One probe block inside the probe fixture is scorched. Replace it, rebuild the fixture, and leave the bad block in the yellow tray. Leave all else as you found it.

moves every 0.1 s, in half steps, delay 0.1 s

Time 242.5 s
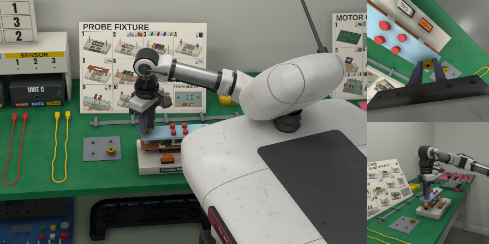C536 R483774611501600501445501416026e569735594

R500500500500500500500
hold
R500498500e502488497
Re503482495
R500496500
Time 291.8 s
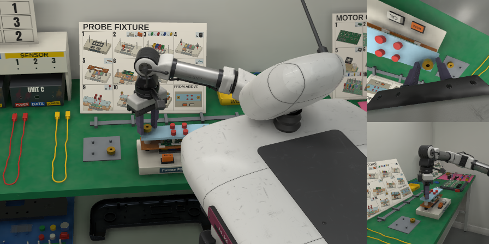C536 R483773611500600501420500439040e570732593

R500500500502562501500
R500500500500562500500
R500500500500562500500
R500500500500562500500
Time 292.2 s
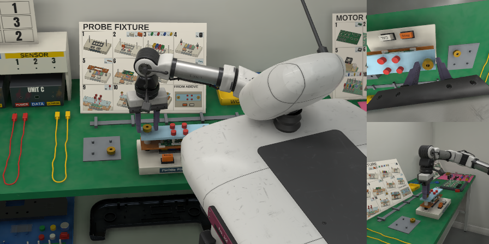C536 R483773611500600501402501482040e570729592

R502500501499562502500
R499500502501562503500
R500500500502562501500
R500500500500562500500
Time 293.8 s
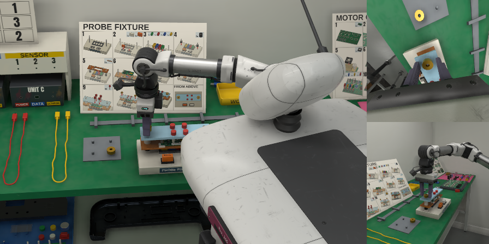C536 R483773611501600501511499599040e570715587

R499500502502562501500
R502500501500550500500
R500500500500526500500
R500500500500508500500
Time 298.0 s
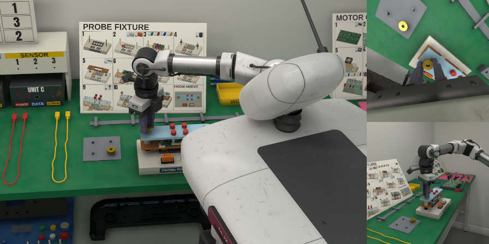C536 R483773611501600501554499584024e569711585

R500500500500454500500
R502500501500430500500
R502500501500420500500
R502500501500420500500
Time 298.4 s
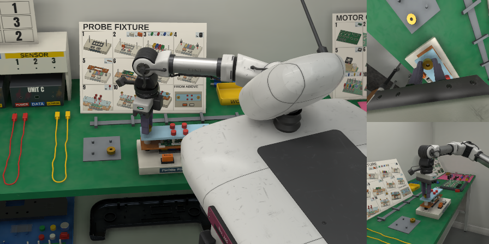C536 R483773611501600501520499598024e570714586

R500500500498420499500
R500500500499420497500
R500500500500420500500
R500500500500420500500
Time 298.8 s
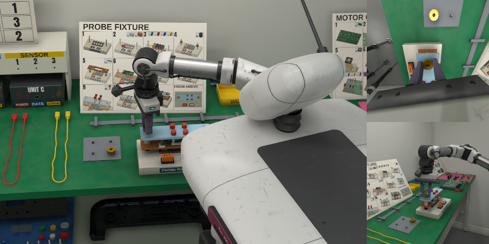C536 R483773611501600501461499592024e570719589

R502500501500418500500
R500500500500418500500
R500500500498420499500
R500500500498420499500
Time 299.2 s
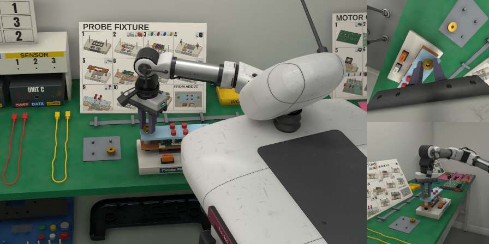C536 R483773611500600501416499554024e571724590

R500500500500420500500
R499500502500420500500
R500500500501420498500
R500500500501420498500
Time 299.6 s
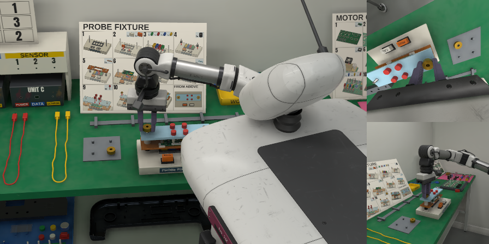C536 R483773611500600501400500497024e571728592

R500500500500420500500
R499500502498420499500
R499500502500420500500
R500500500500420500500
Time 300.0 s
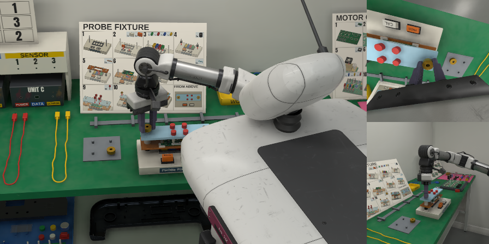C536 R483773611500600500419500442024e570732593

R500500500500434500500
R499500502500466500500
hold
hold
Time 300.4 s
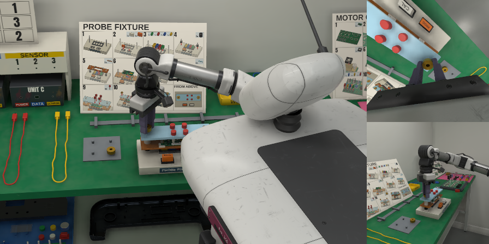C536 R483773611500600500446500416024e570735593

R500500500500500500500
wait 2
R500498500
hold
R500498500
R500498500
R500496500
hold
R500498500
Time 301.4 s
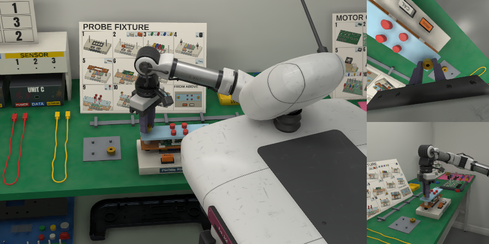C536 R483772611500600500446500416024e570734593

R500498500
hold
R500498500
hold
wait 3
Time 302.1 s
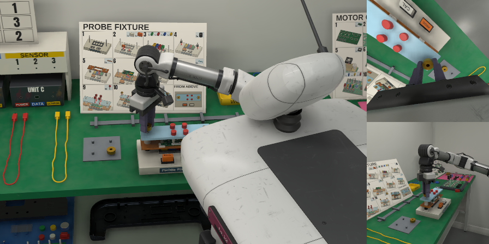C536 R483772611500600500446500416024e570734593

hold
R500494500e501490498
R500490500e501478494
R502486501e502472492
R500484500500504500500e501474494
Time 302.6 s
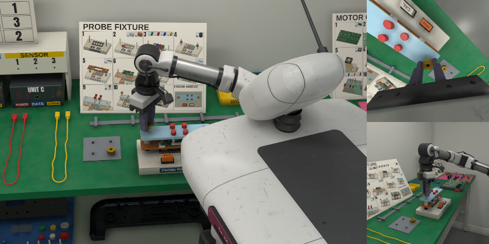C536 R483771611500600500446500416024e570732593

R497478501500516500500e497474493
R493478500500528500500
R484480500500534500500
R478484498500536500500
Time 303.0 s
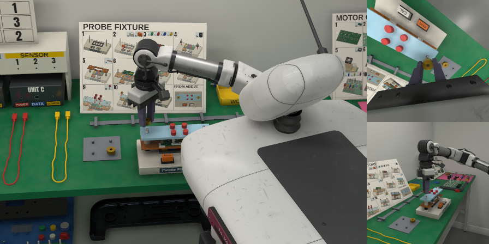C536 R482766611500600500435500424024e569727591

R475492499500536500500
R472498499500534500500
R472502499500534500500
R474504501500534500500
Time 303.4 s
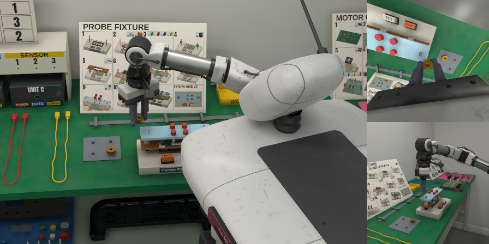C536 R476765611500600500417500444024e564724591

R474504501500534500500
R472502499500536500500
R471500501500536500500
R473502502499534502500e475504506
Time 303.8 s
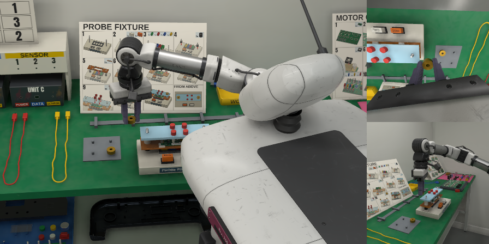C536 R471765611500600500405500468024e558722592

R475504503501534503500e476508504
R474504501502534501500e476502502
R474502501500534500500e472496499
R472500499500534500500
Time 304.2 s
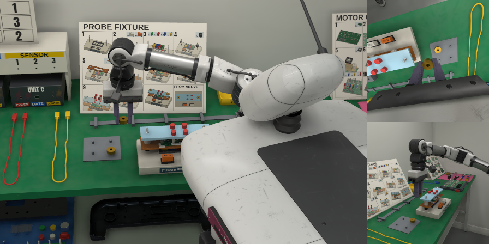C536 R465766611500600500400500493024e553723592

R472504499500536500500
R472504499500536500500
R474502501500534500500
R474502501500534500500
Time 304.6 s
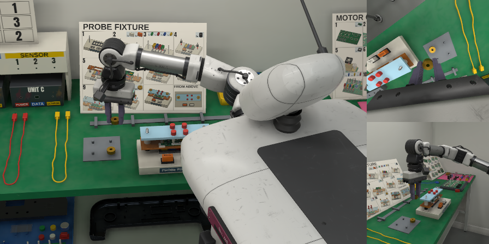C536 R459767611500600500402500519024e547721592

R473504502500534500500
R471506501500534500500
R474508501500536500500
R475510499500536500500
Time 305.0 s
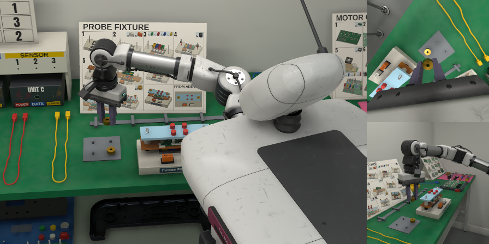C536 R453768611500600500410500544024e541721591

R476512497502534501500
R476512497502534501500
R477514500500534500500
R478516501499534502500
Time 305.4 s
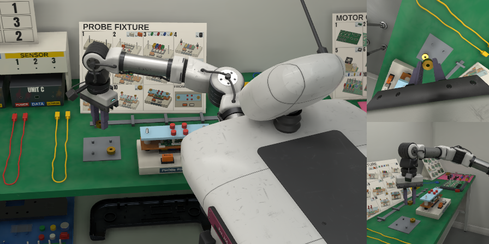C536 R448770611500600500425500566024e536721591

R482520503499534502500
R483520501500534500500
R484522500500534500500
R487524499500536500500
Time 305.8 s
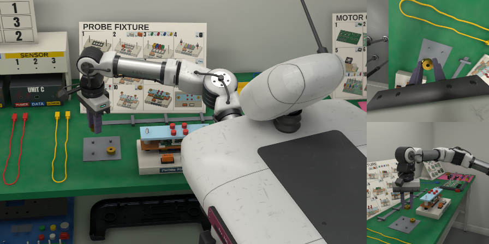C536 R444775611500600500444500583024e532722590

R490524501500536500500
R492524502500534500500
R495526501500534500500
R496526500500534500500
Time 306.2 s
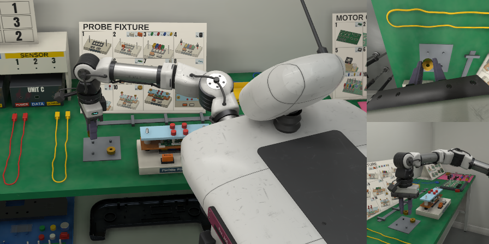C536 R442780611500600499467500595024e530724590

R497528501500530500500
R497528501500526500500
R500530500500516500500
R500530500
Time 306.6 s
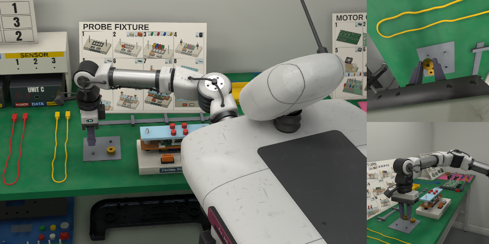C536 R441786611500600499488501599024e529726591

R500526500
R500520500
R500516500
R500514500
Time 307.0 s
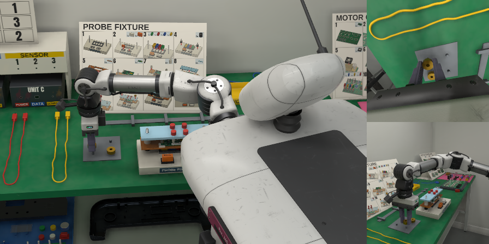C536 R441791611500600499489500599024e529728591

hold
R500502500
R500500500
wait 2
R501500498
R501502498
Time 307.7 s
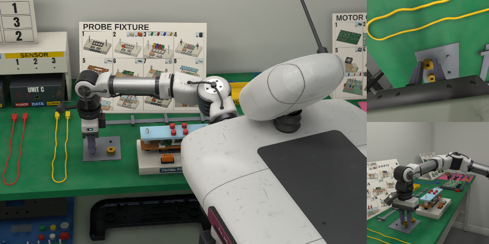C536 R441793611500600499489501599024e529729592

R501502498
R501502498
R501504498
R500506500
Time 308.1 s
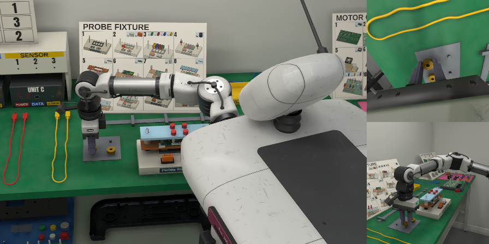C536 R441793611500600499489501599024e530729592

R500506500
R500504500
R500508500
R500500500
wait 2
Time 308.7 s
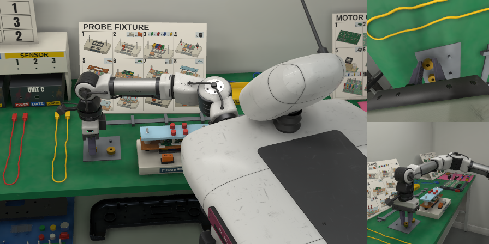C536 R441794611500600499489500599024e530729592

hold
hold
hold
R500500500500500500494
R500502500
R500504500
R500506500
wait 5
R502506501
R501506498
hold
R499506497
R498506499
hold
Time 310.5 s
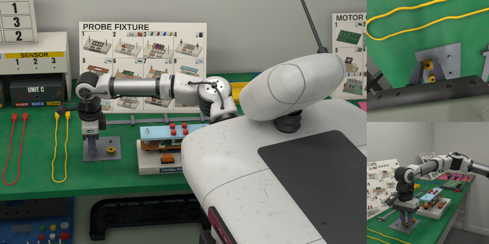C536 R441794611500600500489500599024e530729592

R497506501
hold
hold
R500506504
R501504503
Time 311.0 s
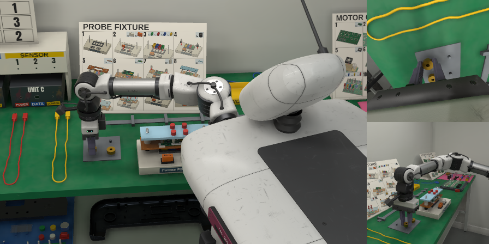C536 R441794611500600500489500599024e529730592

R502506501
R502504501
R501502503
hold
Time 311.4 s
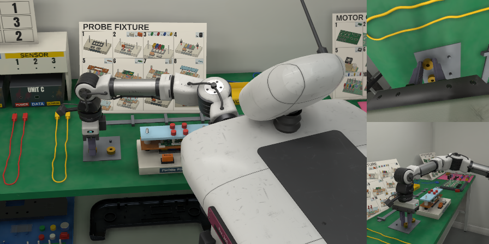C536 R441795611500600499489501599024e530730592

R499504502
R500506500
R500506500
R500506500
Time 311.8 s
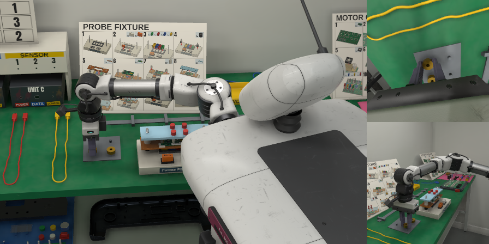C536 R441796611500600499489501599024e529730592

hold
R500506500
R500506500
R500506500
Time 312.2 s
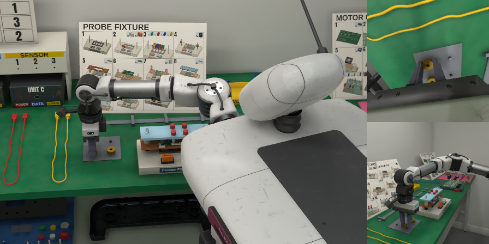C536 R441797611500600499489501599024e530731592

R500508500
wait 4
R500506500498500499500
R500500500500500500500
hold
hold
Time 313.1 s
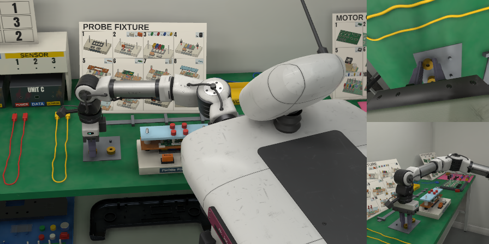C536 R441797611500600500489500599024e529731592

hold
hold
R500502500500500500515
R500502500500500500514
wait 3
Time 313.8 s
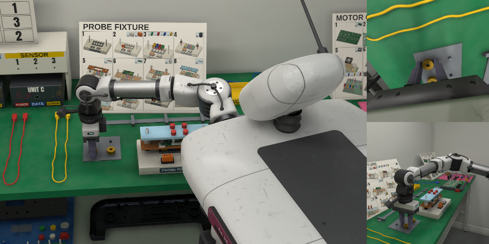C536 R441797611500600500489500599037e530731592

hold
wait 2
R500492500
R500486500
R500478500
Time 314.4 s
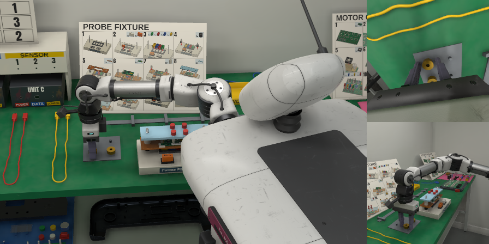C536 R441796611500600500489500599038e530730592

R501470503
R501456503
R500444500
R503428499
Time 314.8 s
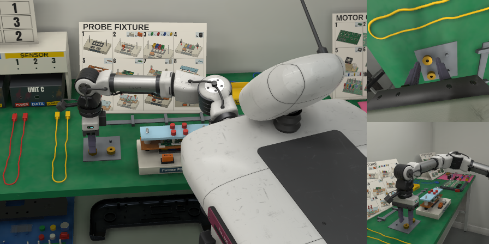C536 R442790612500600500489500599038e530727591

R506420501
R522420502
R539428501500500500494
R561444500e558488505
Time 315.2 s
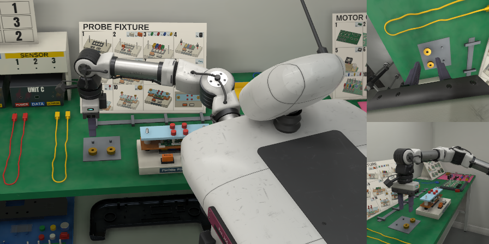C536 R444774612500600500489500599038e531720589

R580464499e575500511
R590484499
R592496495498500499494
R591500497
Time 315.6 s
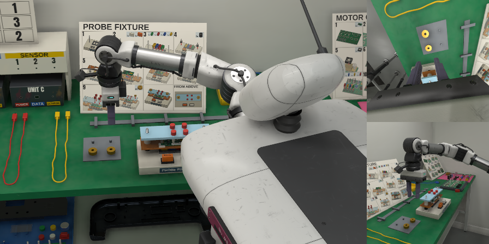C536 R459765612499600500489500599032e547718590

R590502499498500499496
R590504499
R590504499
R589504496
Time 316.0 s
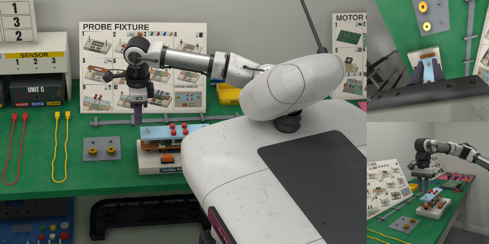C536 R479765611499600500489500599022e566717589

R588502495
R585502495
R582500496
R571504499
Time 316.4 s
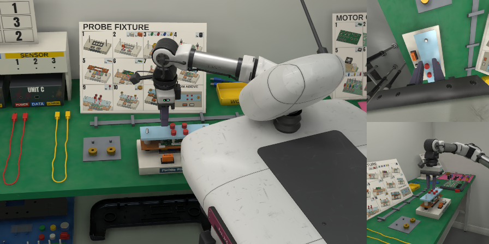C536 R497766610499600500489500599022e583718583

R557510499
R535518500
R517522499
R508520498
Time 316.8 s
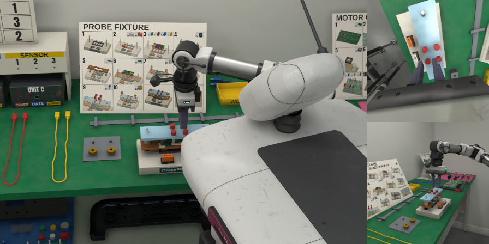C536 R510768610499600500489500599022e594720579

R504516500
hold
R498502499
hold
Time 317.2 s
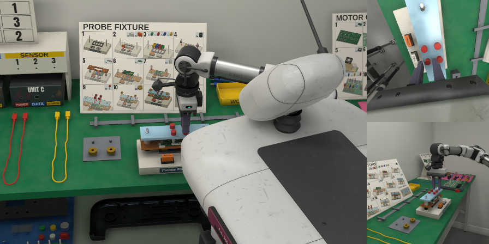C536 R511771610500600499489501599022e595721579

hold
R503504499
R503508499
R503512499
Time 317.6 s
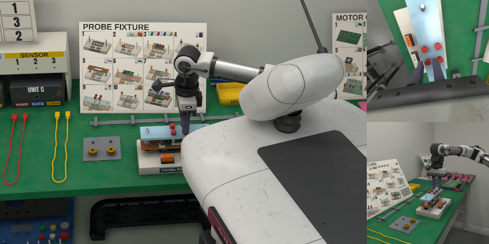C536 R511771610500600499489501599022e595721579

R503516499
R503516499
R502512501
hold
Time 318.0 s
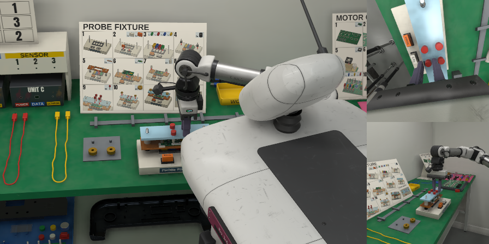C536 R511774610500600499489501599022e596722579

hold
hold
R500500500500500500496
hold
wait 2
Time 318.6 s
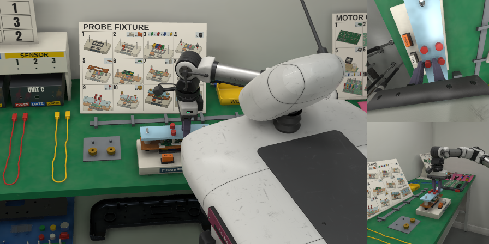C536 R512775610500600499489501599022e596723579

R500500500500500500496
hold
R500500500500500500496
hold
R500500500500500500496
hold
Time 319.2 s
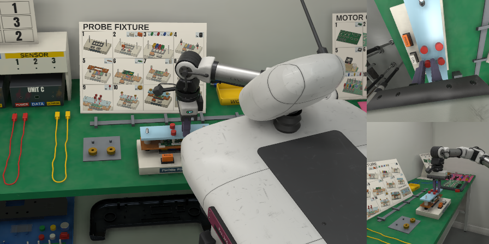C536 R512775610500600499489501599015e596723579

hold
R500498500
R500496500
R500494500
R500494500
R500494500
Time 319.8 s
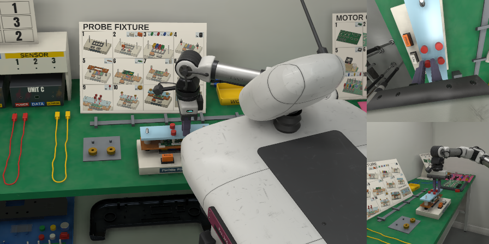C536 R512774610500600499489501599015e596723579

R500494500
R500492500
R500492500
R500494500
